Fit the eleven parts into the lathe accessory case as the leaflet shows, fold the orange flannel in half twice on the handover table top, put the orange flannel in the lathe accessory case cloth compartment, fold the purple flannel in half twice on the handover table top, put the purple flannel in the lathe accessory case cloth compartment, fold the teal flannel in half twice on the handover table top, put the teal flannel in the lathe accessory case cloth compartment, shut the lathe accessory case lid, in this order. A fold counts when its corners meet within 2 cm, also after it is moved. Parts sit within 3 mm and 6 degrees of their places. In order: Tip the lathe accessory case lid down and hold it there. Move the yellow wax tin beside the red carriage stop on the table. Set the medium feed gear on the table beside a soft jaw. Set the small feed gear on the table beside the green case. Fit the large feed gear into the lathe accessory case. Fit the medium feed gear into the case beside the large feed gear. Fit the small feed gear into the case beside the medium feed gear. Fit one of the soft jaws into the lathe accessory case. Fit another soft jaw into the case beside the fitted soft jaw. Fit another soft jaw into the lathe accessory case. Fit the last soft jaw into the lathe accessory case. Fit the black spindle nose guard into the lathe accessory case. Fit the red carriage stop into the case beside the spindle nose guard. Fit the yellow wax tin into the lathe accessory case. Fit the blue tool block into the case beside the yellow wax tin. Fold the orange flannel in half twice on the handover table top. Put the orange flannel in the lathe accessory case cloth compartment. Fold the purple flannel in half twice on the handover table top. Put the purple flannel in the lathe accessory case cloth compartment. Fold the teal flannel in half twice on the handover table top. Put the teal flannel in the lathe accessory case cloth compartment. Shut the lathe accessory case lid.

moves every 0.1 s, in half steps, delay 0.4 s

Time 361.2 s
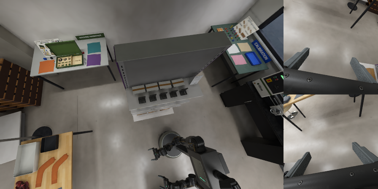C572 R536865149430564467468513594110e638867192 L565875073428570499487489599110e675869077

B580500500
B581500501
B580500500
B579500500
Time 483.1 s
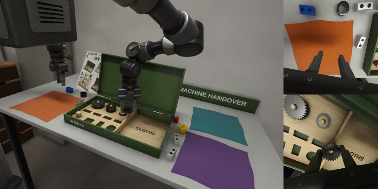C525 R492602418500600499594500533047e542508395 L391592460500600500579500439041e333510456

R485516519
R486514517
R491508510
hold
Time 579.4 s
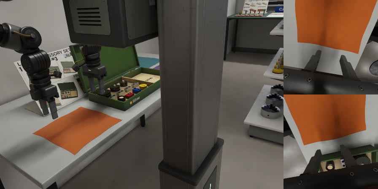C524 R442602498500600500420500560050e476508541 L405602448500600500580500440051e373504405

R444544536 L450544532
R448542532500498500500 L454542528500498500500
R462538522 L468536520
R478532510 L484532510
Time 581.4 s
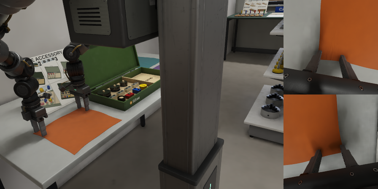C524 R417630513500600500419500558050e465522519 L382630462500600500581500442048e386520415

L498504500
hold
hold
L500502498500500500497
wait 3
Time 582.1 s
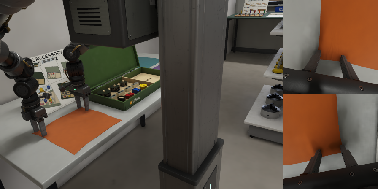C524 R417630513500600500419500558050e465522519 L382630462500600500581500442051e386520415

R500502500 L500504500
R500504500500500500492 L500506500500500500495
hold
hold
hold
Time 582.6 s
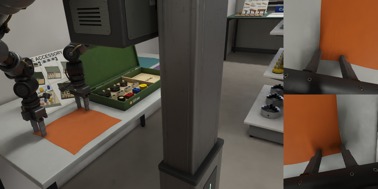C524 R417630513500600500419500558050e465522519 L382630461500600500581500442048e386520415

R500504500500500500496 L500506500500500500495
hold
hold
R500504500500500500494 L500506500500500500494
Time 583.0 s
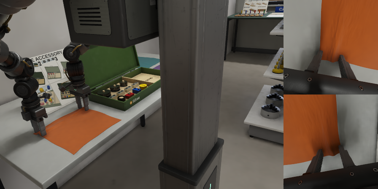C524 R417630513500600500419500558042e465522518 L382630461500600500581500442043e386520415

hold
hold
hold
R498504500500500500496 L500506500500500500495
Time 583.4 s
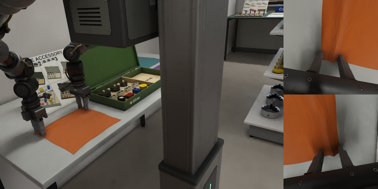C524 R417630513500600500419500558038e465522518 L382630462500600500581500442038e386520415

hold
hold
R500504500500500500494 L500506500500500500495
hold
hold
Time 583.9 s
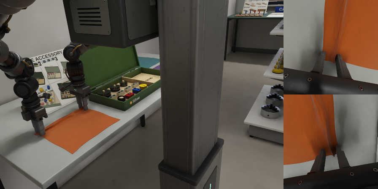C524 R417630513500600500419500558028e465522518 L382630462500600500581500442028e386520415

hold
hold
hold
R500504502500500500494 L500506498500500500493
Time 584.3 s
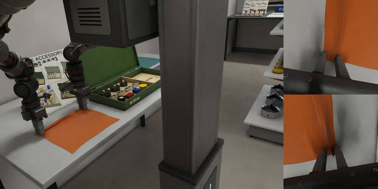C524 R417630513500600500419500558022e465522518 L382630462500600500581500442023e386520415

hold
hold
L498506500
R500504500500500500494 L498506500500500500494
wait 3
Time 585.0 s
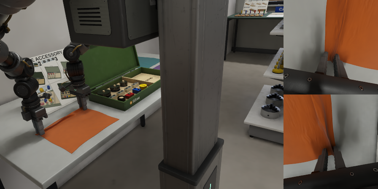C524 R417630513500600500419500558017e465522519 L382630461500600500581500442016e386520415

R500504502500500500496 L498506500500500500495
hold
R500504502500500498503 L498506500500500500503
hold
R500504500500500500495 L498506500500500500495
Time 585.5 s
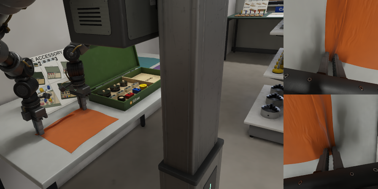C524 R417630513500600500419500558006e465522519 L382630461500600500581500442005e386520415

hold
hold
hold
hold
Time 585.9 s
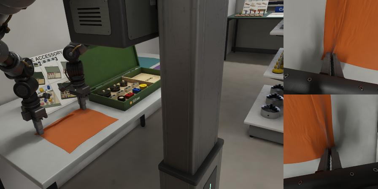C524 R417630513500600500419500558006e464522518 L382630461500600500581500442004e386520415

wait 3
R504494500502500502500 L502496498500500502500e494490498
R506482498504500504500 L504484496502500506500e482482488
R508474496504500506500 L506476494504500508500e476480480
R510472492504500508500e516478536 L512472492506500508500e474480476
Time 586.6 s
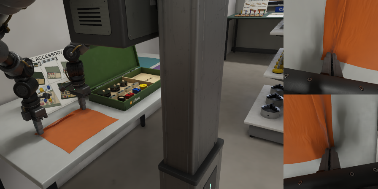C524 R417630513500600500419500558003e465522519 L382630462500600501581500442002e386520415

R514472488506500510500 L516472490508500508500
R518470486508500510500 L518470488508500508500
R520470484508500510500 L518470486508500510500
R522470484508500512500 L522470484508500512500
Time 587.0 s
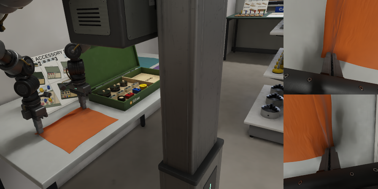C524 R418627513497600502419496558003e467521524 L383627461497600502581504442002e383517413

R526472482508500512500 L526472482508500512500
R530474478508500512500 L530474480508500512500
R532478474508500512500 L534476478510500512500
R536482474510500514500 L536480474510500514500
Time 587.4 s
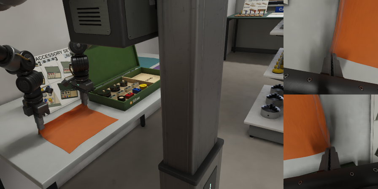C524 R421621510490599507419488558002e471517531 L386621458490599507581512442002e378514407

R536486472510500514500 L536486472510500514500e500506494
R538490472510500514500 L538492472510500514500e504510500
R540498472510500512500e504514494 L538498474510500514500
R540504472510500512500e502520488 L540504472508500514500
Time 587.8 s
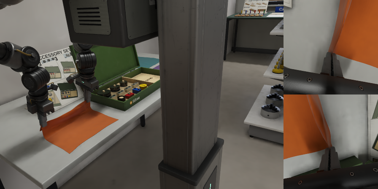C524 R427616506482597513421477557002e476516536 L392616455482597514579523443002e376512403

R538508470510500514500e502528484 L538508474508500512500
R536512472510500514500e506534484 L534512474510500512500
R532516476510500512500 L532516476510500512500
R530518478510500512500 L532520478508500512500
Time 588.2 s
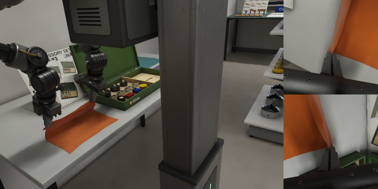C524 R435613500472594520424466555002e478518537 L400614449472594520576535445002e376514402

R528522480508500512500 L528522482508500512500
R526522482508500510500 L524522484508500512500
R520522486508500510500 L520522484506500510500
R518522486506500508500 L518522486506500510500
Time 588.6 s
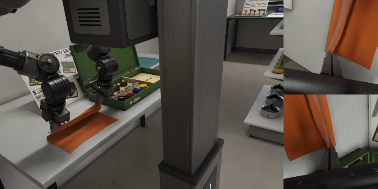C524 R442616495464590526427456552003e479524534 L407616444464590526573545448002e380521403

R514522488506500508500 L514520490506500508500
R510518490504500506500 L512518492506500506500
R506510496502500504500 L506510496
L504504498
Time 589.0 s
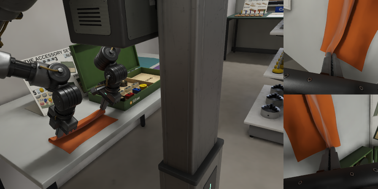C524 R447620491457585531431447550003e481531530 L412620440457585531569553450002e385530402

hold
hold
hold
R500500498
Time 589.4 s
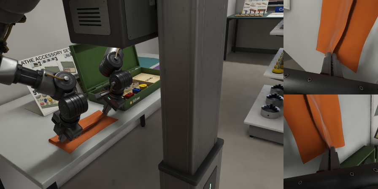C524 R450624489454582533433443548003e480533527 L415624439454582534567557452002e388533403

hold
L500500500500500502500
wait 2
R500500500
R500502500
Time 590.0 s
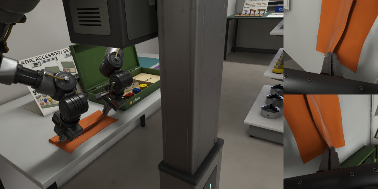C524 R450624489454582533433443548003e480533527 L415624439454582534567557452002e388533403

R504504496 L502504496
R508506492 L506508492
R510508488 L508508490
R510508488 L508508490
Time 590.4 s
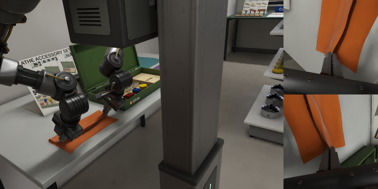C524 R450624489454582533433443548003e480533527 L415624439453582534566558452002e389534403

R510510488 L508508490
R508508490 L508508490
hold
R504502498
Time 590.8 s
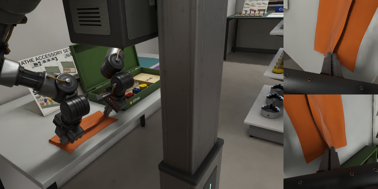C524 R451625487454582533433443548003e480534526 L416625437453582534566558452002e389535403

L500500500
hold
R500500500500500500518 L500500500500500500518
hold
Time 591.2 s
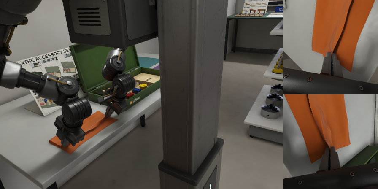C524 R452626486454582533433443548003e481536524 L417627435453582534566558452002e390536403

hold
hold
hold
hold
R500500500500500498505 L500500500498500498505
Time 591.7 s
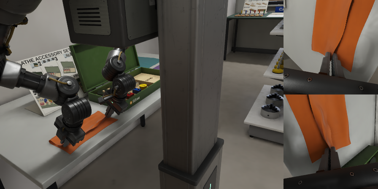C524 R453627486454582533433443548010e481536524 L417627435453582534566558452014e390536403

R502498500494500492500 L500500498494500490500
R504498500488500482505e502486518 L500500496488500482505
R502498500484500478500 L502498498484500478500e472472488
R500500500482500476505 L502500498482500476505e472484470
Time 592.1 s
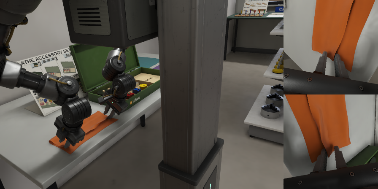C524 R453627486454582533433443548025e481536524 L417627436453582534566558452025e390536403

R502502498482500476500 L502502496482500476500
R502500496484500476505 L502500498484500476505
R502500498484500478500 L502500500484500476500
R504502500482500478505 L504502500484500476505
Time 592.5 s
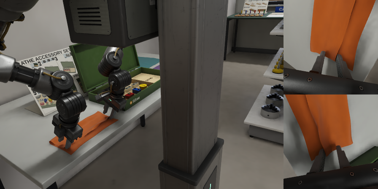C524 R453626486462588527428453552031e481534527 L417626435462588528572547449030e387531403

R502504500482500478500 L504504498482500478500
R502504498484500476505 L502504498482500478505
R502504498484500476500e488484502 L502504498484500476500
R502504498484500478500 L500504498484500478500
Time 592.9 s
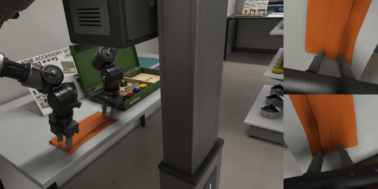C524 R454627485479597515421475556045e481530530 L418627435480597515579525444045e382527400

R500502498490500486500 L500502500490500486500
hold
hold
hold
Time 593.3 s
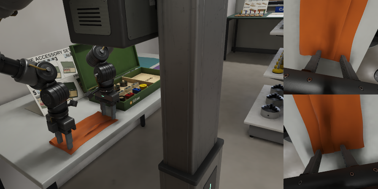C524 R454628485496600503419495558051e480527532 L418628434496600503581505442050e380524400

L500500498
hold
L500502496
hold
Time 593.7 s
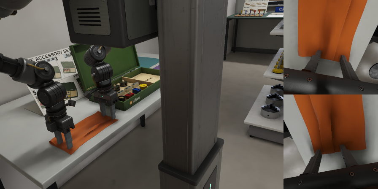C524 R454628485500600500419500558051e479526532 L418628434500600500581500442050e380524400

hold
hold
R510500494498500496500 L502498500498500496500
R518500488494500494500 L504498498496500494500
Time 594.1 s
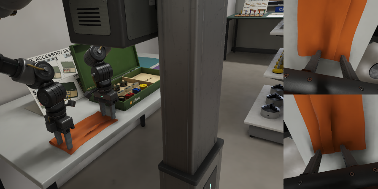C524 R454628485500600500419500558051e479526532 L418628434500600500581500442050e380524400

R522498484494500492500 L504498496494500492500
R522498486494500492500 L504498496494500492500
R514502490 L502502500
R506506498 L500506500
R500508500 L502506500
